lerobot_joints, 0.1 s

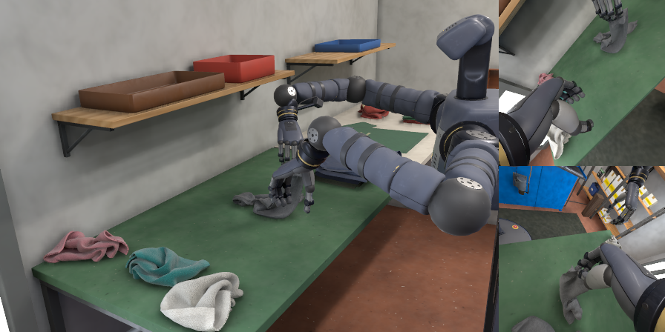R joints 100 29 -92 82 129 -73 -59, 517 -37 178, 0 0 -100, -32 95 0, 0, tips 15 50 120, 23 57 125, 4 57 125, -13 52 121, -28 54 109. L joints 100 80 -84 121 96 -66 7, 460 289 193, 0 0 -100, -82 58 0, 52, tips 15 -13 124, 21 -80 125, 4 -80 125, -13 -81 122, -27 -83 109. Torso joints 605. Base. Camera 271 1321 647, 27 -91 -32, -96 -26 -5
{"right_j1.pos": 99.8, "right_j2.pos": 28.9, "right_j3.pos": -92.2, "right_j4.pos": 82.3, "right_j5.pos": 129.1, "right_j6.pos": -73.1, "right_j7.pos": -58.6, "right_grip.pos": 0, "right_thumb_x.pos": 15.4, "right_thumb_y.pos": 50.4, "right_thumb_z.pos": 120.0, "right_index_x.pos": 23.0, "right_index_y.pos": 56.9, "right_index_z.pos": 125.2, "right_middle_x.pos": 4.3, "right_middle_y.pos": 57.0, "right_middle_z.pos": 125.0, "right_ring_x.pos": -12.7, "right_ring_y.pos": 51.9, "right_ring_z.pos": 121.3, "right_little_x.pos": -27.6, "right_little_y.pos": 54.2, "right_little_z.pos": 109.4, "left_j1.pos": 100.3, "left_j2.pos": 80.4, "left_j3.pos": -84.5, "left_j4.pos": 120.6, "left_j5.pos": 95.7, "left_j6.pos": -65.7, "left_j7.pos": 6.6, "left_grip.pos": 54, "left_thumb_x.pos": 14.7, "left_thumb_y.pos": -13.3, "left_thumb_z.pos": 124.0, "left_index_x.pos": 21.4, "left_index_y.pos": -79.9, "left_index_z.pos": 125.0, "left_middle_x.pos": 3.9, "left_middle_y.pos": -80.0, "left_middle_z.pos": 125.0, "left_ring_x.pos": -12.6, "left_ring_y.pos": -81.0, "left_ring_z.pos": 121.6, "left_little_x.pos": -27.1, "left_little_y.pos": -83.1, "left_little_z.pos": 109.2, "t1.pos": 604.9, "forward.pos": 0.0, "left.pos": 0.0, "turn_left.pos": 0.0}

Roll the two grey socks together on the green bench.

{"right_j1.pos": 102.8, "right_j2.pos": 31.2, "right_j3.pos": -92.6, "right_j4.pos": 87.5, "right_j5.pos": 127.3, "right_j6.pos": -68.3, "right_j7.pos": -47.5, "right_grip.pos": 0, "right_thumb_x.pos": 20.9, "right_thumb_y.pos": 79.3, "right_thumb_z.pos": 100.4, "right_index_x.pos": 19.2, "right_index_y.pos": 33.7, "right_index_z.pos": 113.7, "right_middle_x.pos": 5.0, "right_middle_y.pos": 44.6, "right_middle_z.pos": 119.5, "right_ring_x.pos": -12.7, "right_ring_y.pos": 52.3, "right_ring_z.pos": 121.3, "right_little_x.pos": -27.5, "right_little_y.pos": 54.1, "right_little_z.pos": 109.4, "left_j1.pos": 100.3, "left_j2.pos": 80.4, "left_j3.pos": -84.5, "left_j4.pos": 120.6, "left_j5.pos": 95.6, "left_j6.pos": -65.6, "left_j7.pos": 6.6, "left_grip.pos": 54, "left_thumb_x.pos": 14.8, "left_thumb_y.pos": -13.5, "left_thumb_z.pos": 124.0, "left_index_x.pos": 21.3, "left_index_y.pos": -79.6, "left_index_z.pos": 125.0, "left_middle_x.pos": 3.9, "left_middle_y.pos": -79.2, "left_middle_z.pos": 125.0, "left_ring_x.pos": -12.6, "left_ring_y.pos": -81.1, "left_ring_z.pos": 121.6, "left_little_x.pos": -27.0, "left_little_y.pos": -83.1, "left_little_z.pos": 109.2, "t1.pos": 605.0, "forward.pos": 0.0, "left.pos": 0.0, "turn_left.pos": 0.0}
